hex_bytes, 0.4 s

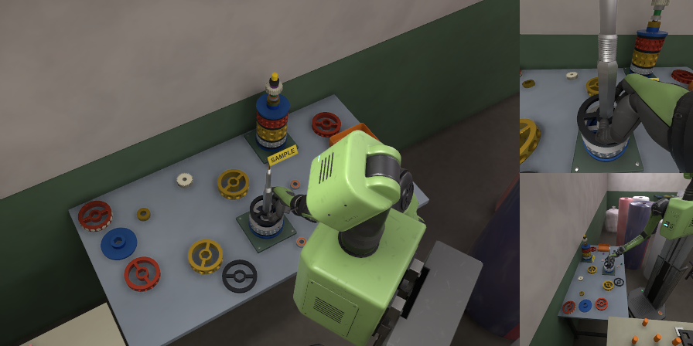R 47 1484 919, -53 84 -7, -19 -4 98, 20, tips 17 23 106, 17 70 108, 6 45 62, -10 43 56. Base. Camera 1590, 1 81 58, 100 -2 0

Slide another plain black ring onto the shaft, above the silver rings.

7427EF92F80F8097F8F277ED7FC80D800800800800800800800800800800800800
